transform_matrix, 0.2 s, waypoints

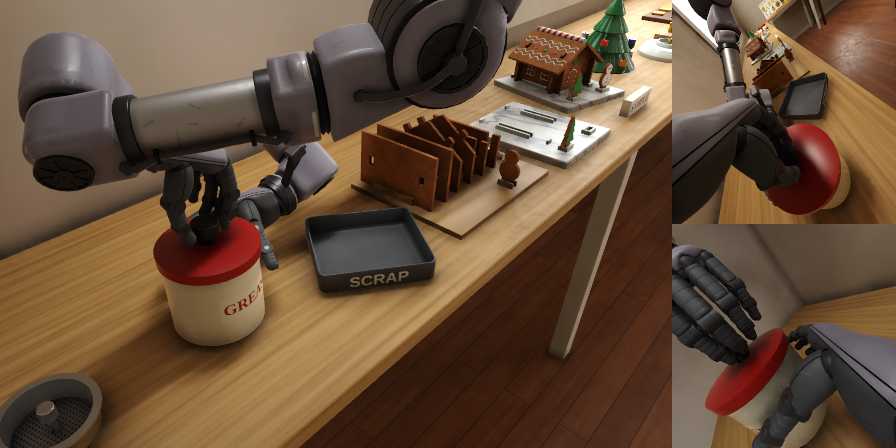R 365 28 887, 25 93 -28, 97 -25 0, 96, tips 15 -26 117, 27 118 117, 5 120 117, -17 119 113, -42 114 94. L 366 52 965, 0 -1 -100, 77 64 0, 32, tips 15 -21 125, 22 -67 126, 5 -68 125, -12 -65 122, -32 -66 109. Base. Camera 316 600 1321, -16 -81 -56, -98 20 -1
right matrix: 0.068 0.967 0.246 0.365 0.269 -0.255 0.929 0.028 0.961 0.003 -0.278 0.887; gripper: 0.096; thumb: 0.015 -0.026 0.117; index: 0.027 0.118 0.117; middle: 0.005 0.120 0.117; ring: -0.017 0.119 0.113; little: -0.042 0.114 0.094
left matrix: -0.639 0.769 -0.001 0.366 0.769 0.639 -0.005 0.052 -0.003 -0.004 -1.000 0.965; gripper: 0.032; thumb: 0.015 -0.021 0.125; index: 0.022 -0.067 0.126; middle: 0.005 -0.068 0.125; ring: -0.012 -0.065 0.122; little: -0.032 -0.066 0.109
base: 0.000 0.000 0.000

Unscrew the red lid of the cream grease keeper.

right matrix: 0.068 0.967 0.245 0.365 0.269 -0.254 0.929 0.028 0.961 0.003 -0.277 0.887; little: -0.042 0.113 0.095
left matrix: -0.845 0.534 0.001 0.366 0.534 0.845 0.004 0.052 0.001 0.004 -1.000 0.964; gripper: 0.014; thumb: 0.017 -0.047 0.119; index: 0.021 -0.056 0.123; middle: 0.005 -0.066 0.124; ring: -0.013 -0.063 0.122; little: -0.031 -0.063 0.109
